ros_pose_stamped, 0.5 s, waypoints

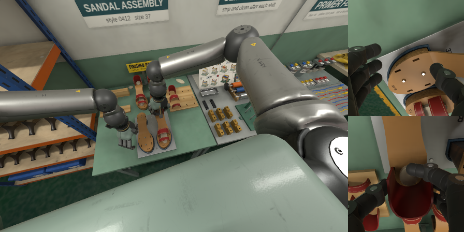R 529 -72 118, 18 2 -98, 8 100 4, 47, tips 0 -28 144, 23 10 141, 0 37 147, -23 33 147. L 413 114 97, 0 1 -100, 82 -57 0, 65, tips 0 42 145, 23 -41 146, 0 -41 147, -23 -41 147. Base. Head -19 58. Camera 121 -22 703, 50 -17 -85, -33 -94 0
right_pose: {position: {x: 0.5290, y: -0.0722, z: 0.1180}, orientation: {x: 0.041, y: 0.995, z: 0.014, w: 0.092}}
right_gripper: {position: 0.0473}
right_thumb: {thumb_x: 0.0000, thumb_y: -0.0282, thumb_z: 0.1436}
right_index: {index_x: 0.0230, index_y: 0.0095, index_z: 0.1408}
right_middle: {middle_x: 0.0000, middle_y: 0.0369, middle_z: 0.1470}
right_ring: {ring_x: -0.0230, ring_y: 0.0325, ring_z: 0.1466}
left_pose: {position: {x: 0.4128, y: 0.1139, z: 0.0974}, orientation: {x: -0.886, y: -0.464, z: -0.004, w: 0.004}}
left_gripper: {position: 0.0652}
left_thumb: {thumb_x: 0.0000, thumb_y: 0.0424, thumb_z: 0.1451}
left_index: {index_x: 0.0230, index_y: -0.0406, index_z: 0.1462}
left_middle: {middle_x: 0.0000, middle_y: -0.0406, middle_z: 0.1467}
left_ring: {ring_x: -0.0230, ring_y: -0.0413, ring_z: 0.1467}
base: {forward: 0.0000, left: 0.0000, turn_left: 0.000}
head: {pan: -0.334, tilt: 1.013}

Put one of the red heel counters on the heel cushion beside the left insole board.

right_pose: {position: {x: 0.5290, y: -0.0722, z: 0.1120}, orientation: {x: 0.042, y: 0.995, z: 0.014, w: 0.093}}
right_gripper: {position: 0.0327}
right_thumb: {thumb_x: 0.0000, thumb_y: 0.0049, thumb_z: 0.1296}
right_index: {index_x: 0.0230, index_y: 0.0088, index_z: 0.1403}
right_middle: {middle_x: 0.0000, middle_y: 0.0052, middle_z: 0.1387}
right_ring: {ring_x: -0.0230, ring_y: 0.0046, ring_z: 0.1376}
left_pose: {position: {x: 0.4124, y: 0.1141, z: 0.0979}, orientation: {x: -0.886, y: -0.464, z: -0.004, w: 0.004}}
left_gripper: {position: 0.0658}
left_thumb: {thumb_x: 0.0000, thumb_y: 0.0430, thumb_z: 0.1451}
left_index: {index_x: 0.0230, index_y: -0.0409, index_z: 0.1462}
left_middle: {middle_x: 0.0000, middle_y: -0.0409, middle_z: 0.1467}
base: {forward: -0.0001, left: -0.0001, turn_left: 0.000}
